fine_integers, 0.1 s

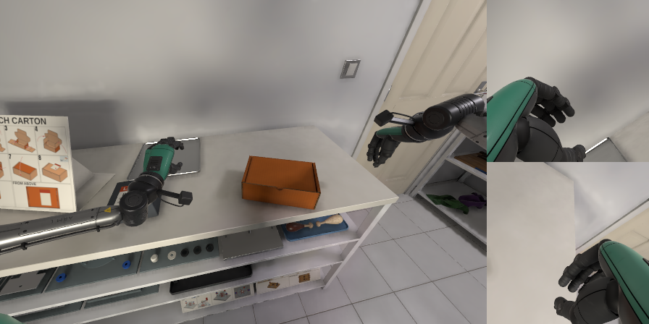R 610 -316 1042, 0 0 -100, 100 -1 0, 13, tips 15 33 124, 21 61 125, 4 62 125, -13 62 122, -28 64 109. L 543 286 1047, 83 7 -55, -54 -6 -84, 38, tips 15 -20 125, 21 -74 125, 4 -74 126, -12 -74 122, -28 -76 109. Base. Head 9 33. Camera 123 15 1369, 79 12 -61, 15 -99 -1
60952,-31558,104216,22306,22108,8,1341,1485,3294,12403,2054,6101,12518,386,6169,12495,-1278,6204,12182,-2783,6366,10901,54300,28638,104718,-16894,15282,-8392,3842,1486,-2016,12471,2118,-7367,12537,387,-7350,12554,-1239,-7430,12207,-2761,-7576,10930,0,0,0,1494,5794

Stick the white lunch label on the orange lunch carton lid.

60617,-31671,104410,22288,22085,65,1354,1468,3265,12409,2051,6094,12519,388,6178,12494,-1279,6197,12184,-2770,6350,10907,53936,28533,104950,-16859,15258,-8409,3827,1483,-2018,12474,2115,-7334,12460,384,-7348,12557,-1242,-7420,12206,-2766,-7561,10930,-3411,-1873,967,1498,5788
